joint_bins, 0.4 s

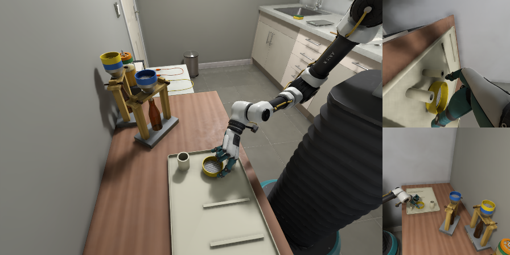R joints -8 17 108 38 -50 -82, 456 -269 47, 60 -26 -76, 40 91 1, 96, tips 15 -12 123, 24 102 126, 7 107 125, -10 40 66, -22 39 59. Torso joints 435. Base. Camera 740 25 619, -37 -63 -69, -85 53 -3

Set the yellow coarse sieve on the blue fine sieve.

136 127 111 134 133 118 255 128 128 128 128 128 128 128 128 128 128 128 128 128 128 128 128 128 128 128
